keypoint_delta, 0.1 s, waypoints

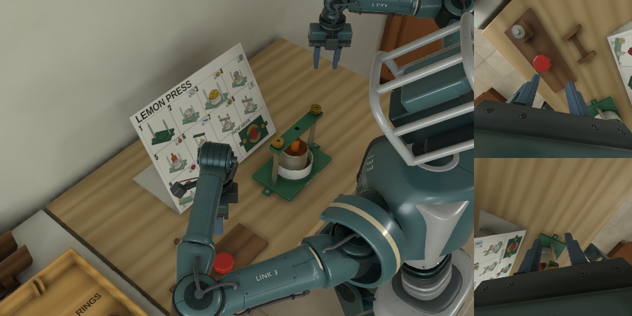R 257 938 1246, 0 100 0, 100 0 -1, 42. L -36 1008 752, 1 100 1, -3 -1 100, 48. Base. Camera 2033, 1 73 68, 100 -1 0

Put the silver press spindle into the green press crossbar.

R500500500500500500500500501 L460530440480500496520500504 B501501500
